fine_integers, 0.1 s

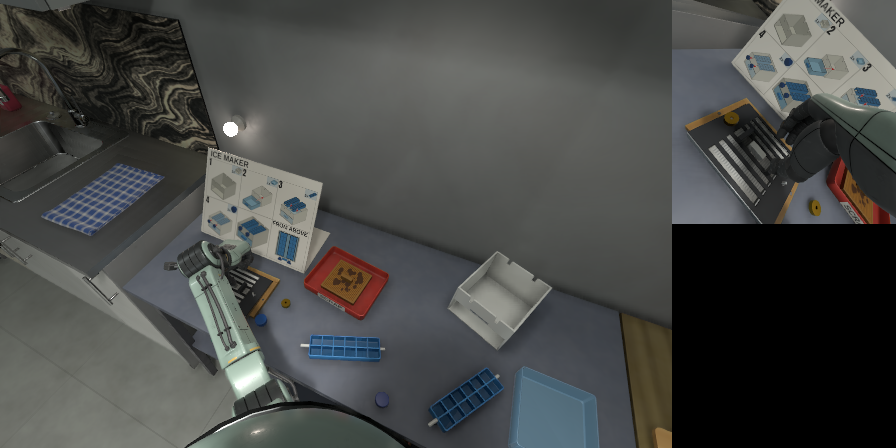R 712 89 87, 0 0 -100, 89 -45 0, 36, tips 19 29 149, 30 84 149, 8 83 149, -13 48 80. Base. Head -18 47. Camera 106 -25 881, 65 -21 -73, -31 -95 0
71226,8852,8682,-26746,-16453,-41,3571,1909,2875,14855,3031,8402,14940,768,8310,14924,-1347,4797,7981,0,0,0,-3143,8219

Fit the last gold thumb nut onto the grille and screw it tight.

67840,4805,8225,-26838,-16344,14,3581,1857,2800,14886,3028,8407,14938,765,8232,14922,-1346,4797,7993,13,0,-2,-3122,8219
